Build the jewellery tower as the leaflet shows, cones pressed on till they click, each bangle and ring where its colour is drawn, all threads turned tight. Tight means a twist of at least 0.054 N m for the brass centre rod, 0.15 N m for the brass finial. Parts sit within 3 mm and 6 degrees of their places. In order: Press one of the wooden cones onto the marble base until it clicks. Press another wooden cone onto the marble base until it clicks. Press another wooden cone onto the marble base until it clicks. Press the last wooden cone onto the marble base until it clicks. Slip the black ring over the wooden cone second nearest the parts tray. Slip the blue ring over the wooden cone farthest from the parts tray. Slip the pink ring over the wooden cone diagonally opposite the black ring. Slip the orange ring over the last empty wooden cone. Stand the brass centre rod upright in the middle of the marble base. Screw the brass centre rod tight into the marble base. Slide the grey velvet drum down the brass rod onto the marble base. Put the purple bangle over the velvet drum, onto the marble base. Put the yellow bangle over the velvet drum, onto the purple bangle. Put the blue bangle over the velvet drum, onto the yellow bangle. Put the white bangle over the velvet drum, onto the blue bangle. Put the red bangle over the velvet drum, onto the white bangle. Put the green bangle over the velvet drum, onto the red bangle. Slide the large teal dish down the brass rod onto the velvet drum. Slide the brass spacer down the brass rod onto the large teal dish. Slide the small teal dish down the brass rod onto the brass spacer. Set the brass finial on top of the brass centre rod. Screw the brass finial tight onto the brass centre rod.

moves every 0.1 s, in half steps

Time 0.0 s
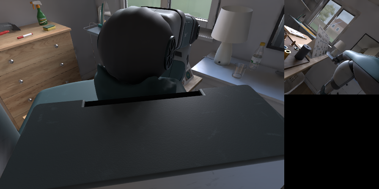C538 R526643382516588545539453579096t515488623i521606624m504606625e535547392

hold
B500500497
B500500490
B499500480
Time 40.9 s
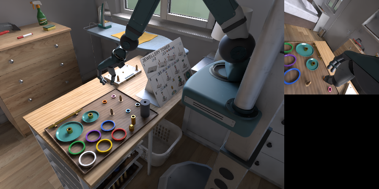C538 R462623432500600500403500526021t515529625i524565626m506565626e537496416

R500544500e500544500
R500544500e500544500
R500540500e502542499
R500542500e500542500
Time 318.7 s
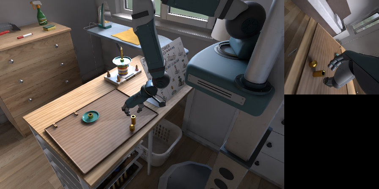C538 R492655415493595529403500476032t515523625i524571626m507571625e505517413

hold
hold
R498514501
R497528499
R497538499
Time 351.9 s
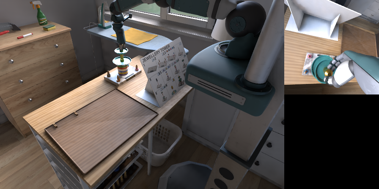C538 R467618534487579560515562423024t515528624i524565624m507567625e527534463

R490500499506598513500t501510498i500497500
R489500502506610517500t501511497
R489502505504614521500t501513497m499491497
R491502508503616524500t502514496i499496499m499490496
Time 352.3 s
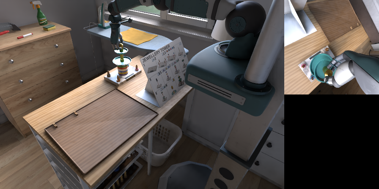C538 R466618534526578558450562439022t514528624i524565625m506566625e526537463

R495502510501616528500t503515496
R498504511499618532500i499495499
R500504512496618534500m500494498
R503508512491616534500
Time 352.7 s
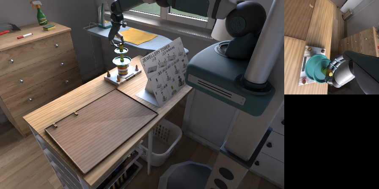C538 R467618535544587524411545501019t513530624i524565625m506564624e527534464

R505510511488616534500
R506512510484616534500
R508514509481616534500
R508514509478616533500
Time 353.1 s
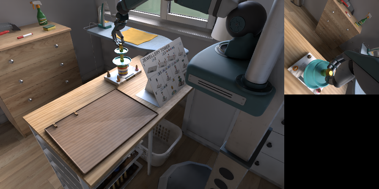C538 R467618535524596483431529566019t513530623i524565625m506564624e531528466

R509516506475616531500t506512497i498494498m500494498
R510516505472614527500
R510514501470614524500
R509512499468614521500
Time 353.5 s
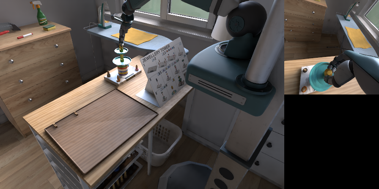C538 R468618536480590461494539592019t515528624i523564625m506562623e534524467

R508510497468612516500t503514496i500496499m500496499
R507508496467612512500
R503508493468612509500
R502506492470612505500t501512497i500499500m500497500
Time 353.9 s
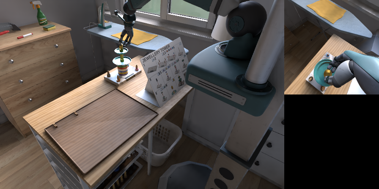C538 R469618536444579473554559560020t514528624i523562624m506563623e535522467

R500506488472612501500t501507498i500502500m500499501
R497506488475612497500t502506499i500503500m500499501
R494506487479610497500
R491506489483602496500
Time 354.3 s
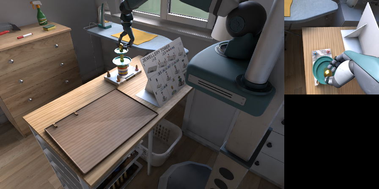C538 R469617535437577509577563495022t512528624i523565624m506565624e532524466

R489506490488590496500
R491506494493572497500
R493506497496554498500
R494508499499534498500
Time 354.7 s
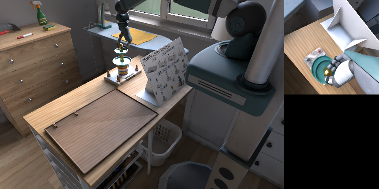C538 R468617534449580533567561457021t513529624i523565624m506565624e530527465

R497508502499516498500t502506499i500499500
R498506504500504500500t502507498i500498500m500497500
R498506504t502509498m500496500
hold
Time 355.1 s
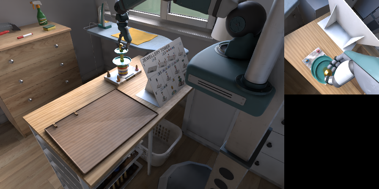C538 R468617534451580535565560454021t514529624i523565625m506565624e529528465

Rt502510497i500497499m500495499
Rt502509498i500498500m500496499
Rt502502499i500502500m501501500
Rt501495501i500506501m501506501
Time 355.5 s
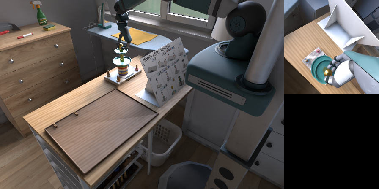C538 R468617534451580535565560454022t514528624i524566625m506565624e529528465

Rt501493501i500507501m501508501
Rt501492500m500508501
Rt500496500m500504500
Rm500501500
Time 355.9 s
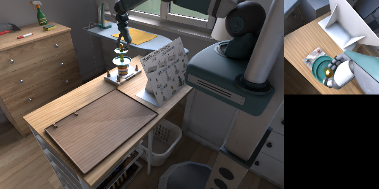C538 R468618535451580535565561454036t515521624i524572626m506573625e529529465

Rm500499500
R501500502500492500500
R502500503500478500500
R503500505503458501500
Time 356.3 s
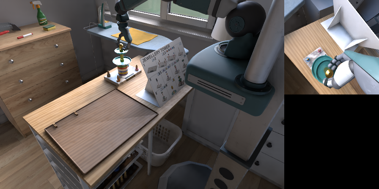C538 R468618535447580530569561461036t515521624i524572626m506572625e530528465

R503500505504438502500
R504500507508420505500
R505500511512406504500
R503500512517396504500
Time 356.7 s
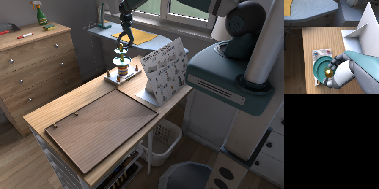C538 R469618535436577499577563510036t515521624i524572626m506572625e532525466

R498500511521390503500
R495502508526388500500
R493502507529388498500
R491500504529388493500
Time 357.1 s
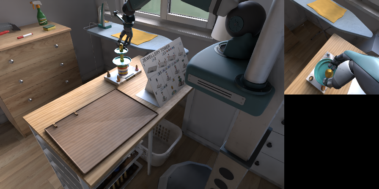C538 R468619536452581467542555572036t515521624i524572626m506572625e534523467

R491500501531388489500
R490502499532388487500
R489502498532388484500
R488502496532386479500
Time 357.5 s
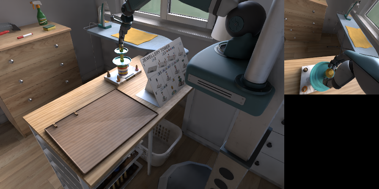C538 R467619536492592463477534591036t515521624i524572626m506572625e533525467

R488502493530386476500
R490502492528386473500
R489500490525386469500
R492500488522384467500
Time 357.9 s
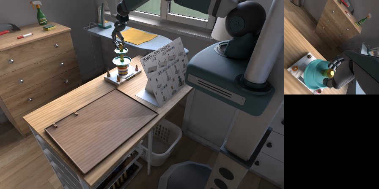C538 R467620535531595493420531552036t515521624i524572626m506572625e531528466

R495498489518384465500
R495498489513384465500
R498498489511384465500
R499498491507384467500
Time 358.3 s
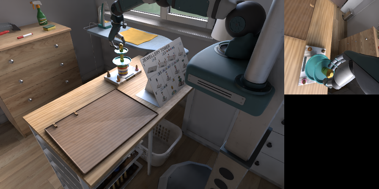C538 R467619535542584535415550483036t515521624i524572626m506572625e527533464

R502498489504384469500
R506498491500384471500
R510498494499384472500
R512500497497384476500
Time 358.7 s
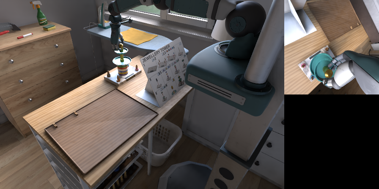C538 R467618534516577562465563431036t515521624i524572626m506572625e526536463

R513498499494386480500
R513498501495394484500
R511500502495408489500
R509500503496428493500
